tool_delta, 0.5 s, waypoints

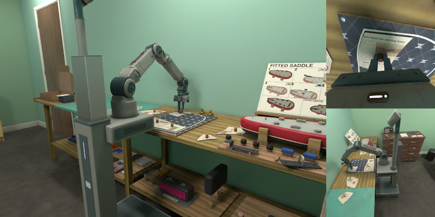R 123 385 1623, -10 98 -19, 88 0 -47, 15. Base. Camera 421, -1 22 98, 100 3 0

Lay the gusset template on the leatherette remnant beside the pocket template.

R497500489500501501527 B500500500
